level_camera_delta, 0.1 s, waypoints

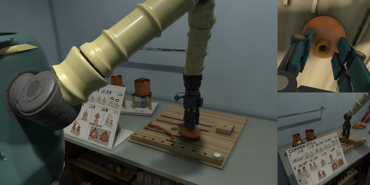R 222 553 1055, 0 100 -1, 55 1 83, 42. Camera 1397, -2 34 94, 100 6 0

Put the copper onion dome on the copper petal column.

R500499500500499500500
